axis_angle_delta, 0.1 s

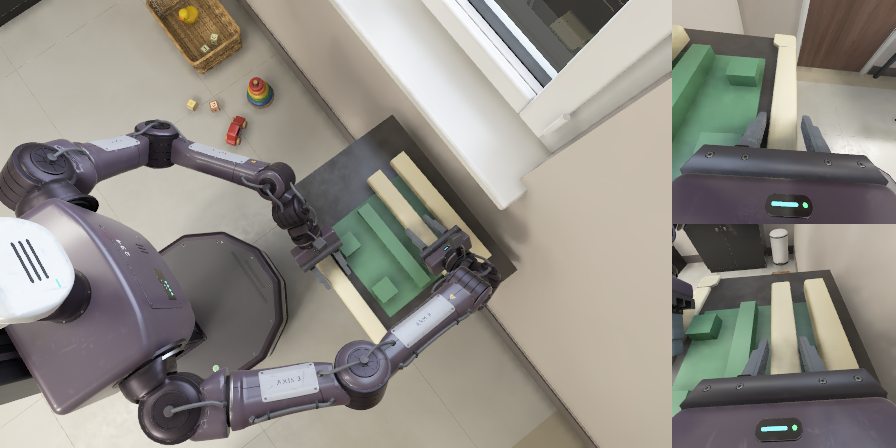R 637 -206 49, -5 83 -56, 100 6 0, 43. L 408 -188 18, 2 -82 -58, -100 -3 1, 50. Base. Camera 379 -237 1193, 9 13 -99, 82 -57 0

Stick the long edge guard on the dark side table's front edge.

right position: 0.0 0.0 -0.1; gripper: 2.7
left position: 0.0 0.0 -0.1; rotation: 0.72 0.68 -0.15 0.1; gripper: 5.6
